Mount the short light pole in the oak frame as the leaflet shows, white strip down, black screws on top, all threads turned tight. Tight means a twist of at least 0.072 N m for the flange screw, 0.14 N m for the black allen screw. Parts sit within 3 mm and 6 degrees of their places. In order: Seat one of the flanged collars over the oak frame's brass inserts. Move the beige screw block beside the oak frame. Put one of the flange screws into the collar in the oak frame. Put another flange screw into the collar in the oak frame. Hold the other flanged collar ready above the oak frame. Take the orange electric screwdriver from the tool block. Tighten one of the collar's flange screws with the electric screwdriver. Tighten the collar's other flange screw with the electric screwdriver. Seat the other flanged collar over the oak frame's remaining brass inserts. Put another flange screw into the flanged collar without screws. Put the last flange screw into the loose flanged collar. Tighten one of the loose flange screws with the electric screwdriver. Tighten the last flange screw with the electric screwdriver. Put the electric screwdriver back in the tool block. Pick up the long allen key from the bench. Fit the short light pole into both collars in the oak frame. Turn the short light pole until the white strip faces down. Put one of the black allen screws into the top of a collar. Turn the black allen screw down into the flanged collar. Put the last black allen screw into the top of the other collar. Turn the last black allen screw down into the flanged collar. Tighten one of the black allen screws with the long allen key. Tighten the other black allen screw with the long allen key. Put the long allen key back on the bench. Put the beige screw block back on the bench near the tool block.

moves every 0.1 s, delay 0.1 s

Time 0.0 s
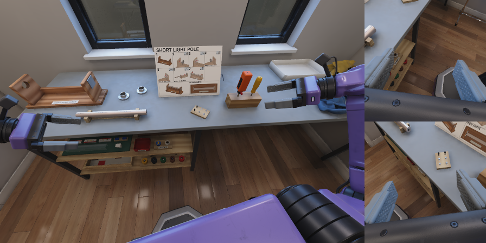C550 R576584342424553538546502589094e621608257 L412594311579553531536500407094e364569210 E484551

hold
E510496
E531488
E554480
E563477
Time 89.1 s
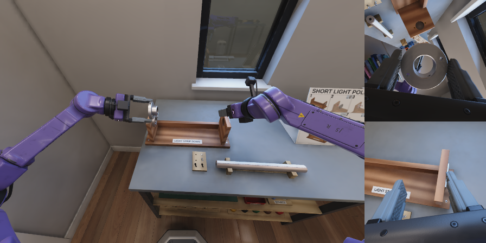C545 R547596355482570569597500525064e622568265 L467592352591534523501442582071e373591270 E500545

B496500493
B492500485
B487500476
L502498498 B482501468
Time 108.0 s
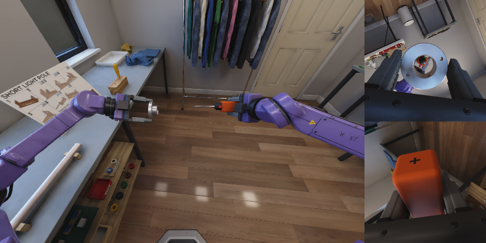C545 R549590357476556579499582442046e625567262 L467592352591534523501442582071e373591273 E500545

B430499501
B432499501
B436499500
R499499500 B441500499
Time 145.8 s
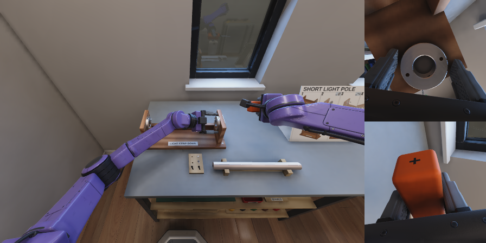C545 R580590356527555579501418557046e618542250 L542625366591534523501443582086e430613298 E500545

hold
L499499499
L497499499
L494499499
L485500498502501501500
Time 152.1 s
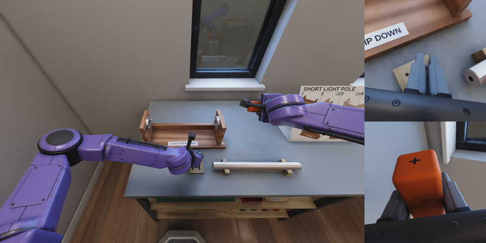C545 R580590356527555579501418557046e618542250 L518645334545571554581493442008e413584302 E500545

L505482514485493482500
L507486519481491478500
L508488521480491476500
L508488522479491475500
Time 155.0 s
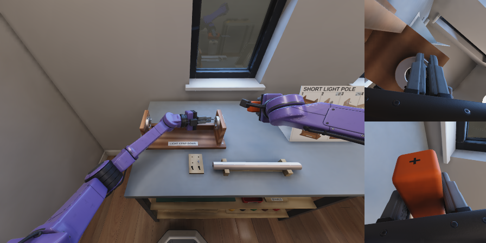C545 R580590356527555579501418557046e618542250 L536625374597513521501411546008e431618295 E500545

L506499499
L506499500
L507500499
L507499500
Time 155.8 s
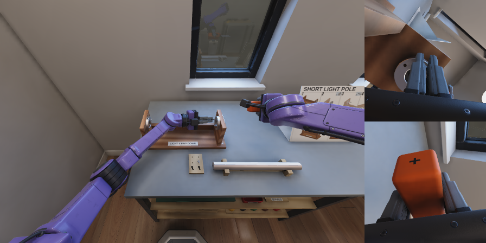C545 R580590356527555579501418557046e618542250 L538625374598511519501411546008e435617296 E500545

hold
hold
L499499499
L498499499500501500500
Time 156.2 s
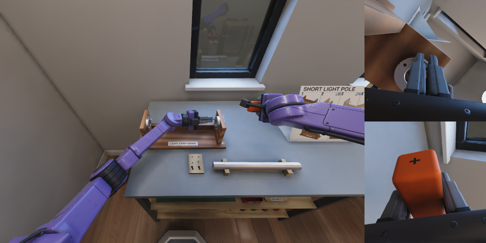C545 R580590356527555579501418557046e618542250 L538625374598511519501411546008e435617296 E500545

L497499499
L496499499
L496500499
L497500499
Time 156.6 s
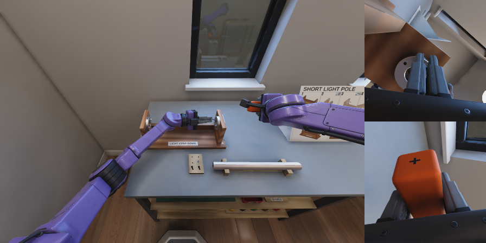C545 R580590356527555579501418557046e618542250 L537625374598511518502411546008e434617296 E500545

hold
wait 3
L502500500501499499500
L504500500
L506500499
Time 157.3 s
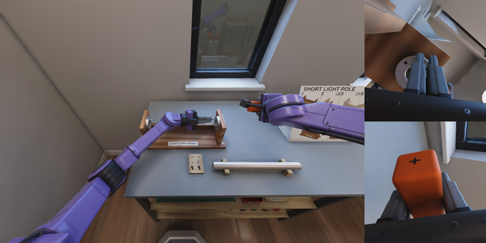C545 R580590356527555579501418557046e618542250 L536625374598511518501411546008e434617296 E500545

L506499499500500500500
L506499499
L500499499
L499499499
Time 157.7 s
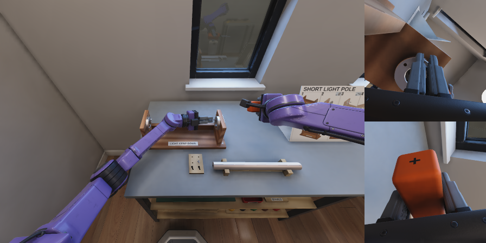C545 R580590356527555579501418557046e618542250 L538625374598510519501411545008e436618295 E500545

hold
hold
hold
hold
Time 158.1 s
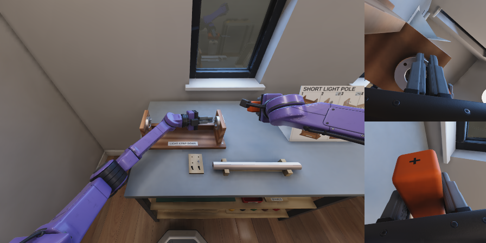C545 R580590356527555579501418557046e618542250 L538625374598510519501411545008e435618295 E500545

hold
L498499500
L497499500
L496500501
L496500501499500501500
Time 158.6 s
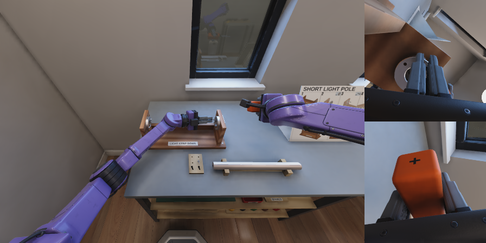C545 R580590356527555579501418557046e618542250 L537625374598510519501411545008e434618295 E500545

hold
L498499500
hold
hold
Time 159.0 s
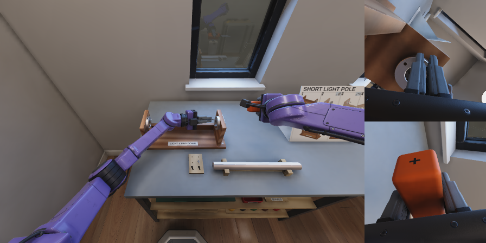C545 R580590356527555579501418557046e618542250 L536625374598511519501411546008e434617296 E500545

hold
L500500499
L501500499501500499500
L503500499
L505500499
L506500499
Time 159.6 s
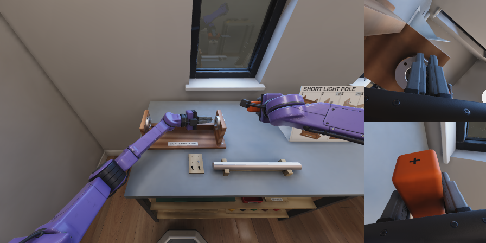C545 R580590356527555579501418557046e618542250 L537625374598510519501411546008e434618295 E500545

L506500499
L506500500
L499499499
L499499499
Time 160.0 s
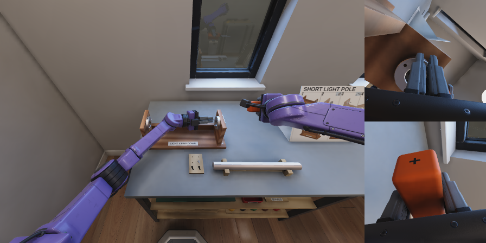C545 R580590356527555579501418557046e618542250 L538625374598510519501411546008e436617296 E500545

hold
hold
hold
hold
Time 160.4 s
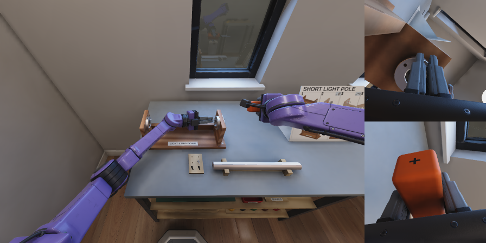C545 R580590356527555579501418557046e618542250 L538625374598510519501411546008e435617296 E500545

L498500500
L496500500
L493499499498499502500
L492499498496498505500
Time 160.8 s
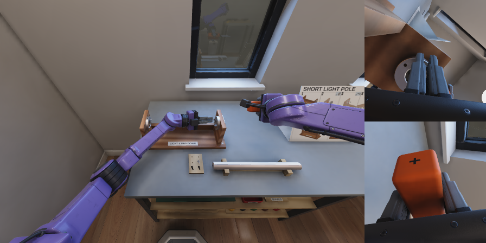C545 R580590356527555579501418557046e618542250 L537625374598510519501411546008e435617295 E500545

L493499497492496512500
L495500496489495518500
L497500495485493523500
L497501495483491526500
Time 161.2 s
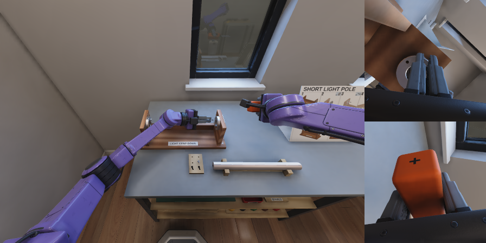C545 R580590356527555579501418557046e618542250 L535625373594525521510416553008e429612298 E500545

L496501494482490527500
L495500494481489527500
L495498492480488525500
L496495491479487522500
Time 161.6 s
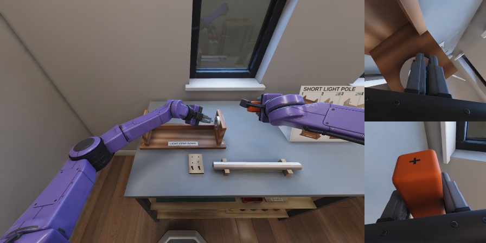C545 R580590356527555579501418557046e618542250 L534626371577559522528437572008e427593304 E500545

L497492489478485515500
L499489487477482509500
L500487485477480504500
L501487485479481501500
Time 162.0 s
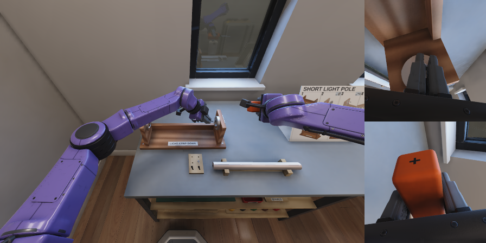C545 R580590356527555579501418557046e618542250 L532623368558580516523466591008e435580306 E500545

L501489488484485500500
L500493492489489500500
L500496496494494500500
L500499498497498500500
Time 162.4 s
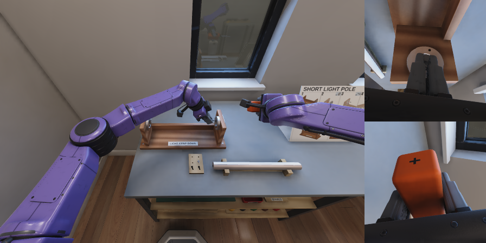C545 R580590356527555579501418557046e618542250 L533619363554584509503487599008e437576306 E500545

L500499499
hold
hold
hold
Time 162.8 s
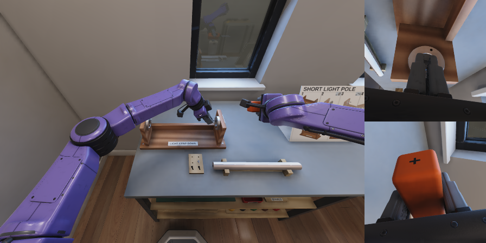C545 R580590356527555579501418557046e618542250 L533619363554584508501490600008e438576306 E500545

L502500500500500499500
L504500500
L506500499500500498500
L506500499
L505500499
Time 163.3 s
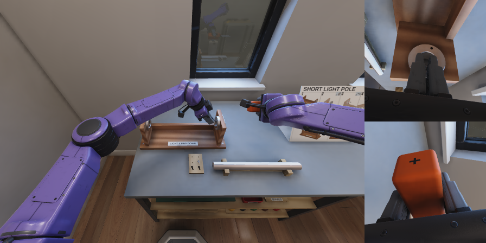C545 R580590356527555579501418557046e618542250 L534619363555583508501490600008e438577306 E500545

L504499499
L504499500
L504499500
L504500500
